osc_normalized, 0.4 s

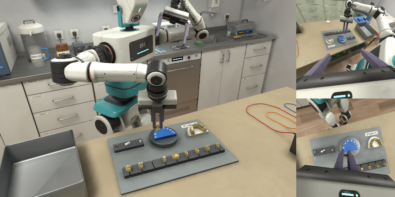R 431 -313 109, -18 27 -95, 84 54 -1, 14. L 280 57 347, 20 -71 -68, -79 -53 31, 128. Camera 812 -907 594, -51 72 -46, 83 56 -4

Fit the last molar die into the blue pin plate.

[-0.036, 0.080, -0.089, 0.036, 0.009, 0.207, 0.87, 0.000, 0.000, 0.000, 0.000, 0.000, 0.000, -1.00]
